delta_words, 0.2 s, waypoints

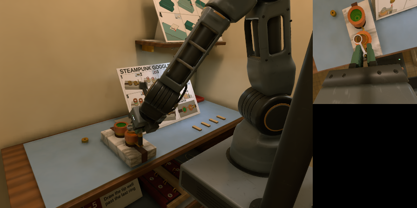R -46 307 580, -35 76 55, 85 1 53, 13. Base. Camera 1291, 1 36 93, 100 -3 0

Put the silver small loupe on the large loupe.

R left 1 down 2 tipaway 0 close 5 B500500499
